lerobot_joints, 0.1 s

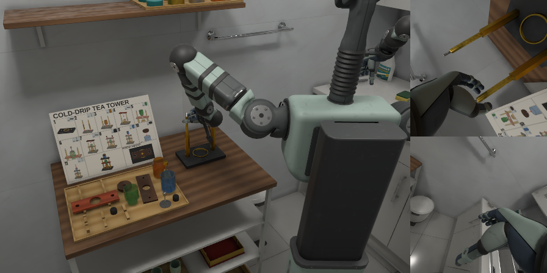R joints 163 52 57 126 75 -16 -20, 418 -237 428, 0 0 -100, 100 0 0, 81, tips 13 -10 103, 18 89 104, 3 90 105, -11 90 102. L joints 140 48 -11 129 -11 71 -114, 467 449 216, 33 85 -40, -93 37 1, 30, tips 12 -18 104, 20 -60 105, 5 -61 105, -8 -33 56. Torso joints 757. Base. Camera -768 360 879, 85 1 -52, 1 -100 0
{"right_j1.pos": 163.5, "right_j2.pos": 51.9, "right_j3.pos": 57.4, "right_j4.pos": 126.1, "right_j5.pos": 75.0, "right_j6.pos": -15.8, "right_j7.pos": -20.0, "right_grip.pos": 100, "right_thumb_x.pos": 12.5, "right_thumb_y.pos": -10.3, "right_thumb_z.pos": 103.3, "right_index_x.pos": 17.8, "right_index_y.pos": 89.0, "right_index_z.pos": 104.3, "right_middle_x.pos": 3.3, "right_middle_y.pos": 89.6, "right_middle_z.pos": 105.3, "right_ring_x.pos": -10.6, "right_ring_y.pos": 89.9, "right_ring_z.pos": 102.2, "left_j1.pos": 139.9, "left_j2.pos": 47.7, "left_j3.pos": -11.0, "left_j4.pos": 128.8, "left_j5.pos": -10.7, "left_j6.pos": 70.6, "left_j7.pos": -114.2, "left_grip.pos": 37, "left_thumb_x.pos": 12.4, "left_thumb_y.pos": -18.3, "left_thumb_z.pos": 104.3, "left_index_x.pos": 19.5, "left_index_y.pos": -60.4, "left_index_z.pos": 105.5, "left_middle_x.pos": 5.5, "left_middle_y.pos": -60.6, "left_middle_z.pos": 105.4, "left_ring_x.pos": -8.1, "left_ring_y.pos": -33.4, "left_ring_z.pos": 55.9, "t1.pos": 757.3, "forward.pos": 0.0, "left.pos": 0.0, "turn_left.pos": 0.0}

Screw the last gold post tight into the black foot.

{"right_j1.pos": 163.3, "right_j2.pos": 51.8, "right_j3.pos": 57.4, "right_j4.pos": 125.9, "right_j5.pos": 75.0, "right_j6.pos": -15.8, "right_j7.pos": -20.2, "right_grip.pos": 100, "right_thumb_x.pos": 12.5, "right_thumb_y.pos": -10.3, "right_thumb_z.pos": 103.3, "right_index_x.pos": 17.8, "right_index_y.pos": 89.0, "right_index_z.pos": 104.3, "right_middle_x.pos": 3.3, "right_middle_y.pos": 89.6, "right_middle_z.pos": 105.3, "right_ring_x.pos": -10.6, "right_ring_y.pos": 89.9, "right_ring_z.pos": 102.2, "left_j1.pos": 145.4, "left_j2.pos": 65.7, "left_j3.pos": 4.7, "left_j4.pos": 128.2, "left_j5.pos": 20.9, "left_j6.pos": 64.8, "left_j7.pos": -106.6, "left_grip.pos": 37, "left_thumb_x.pos": 12.2, "left_thumb_y.pos": -17.5, "left_thumb_z.pos": 104.4, "left_index_x.pos": 19.5, "left_index_y.pos": -60.0, "left_index_z.pos": 105.3, "left_middle_x.pos": 5.5, "left_middle_y.pos": -60.7, "left_middle_z.pos": 105.4, "left_ring_x.pos": -8.2, "left_ring_y.pos": -33.4, "left_ring_z.pos": 55.8, "t1.pos": 757.0, "forward.pos": 0.0, "left.pos": -0.1, "turn_left.pos": 0.0}
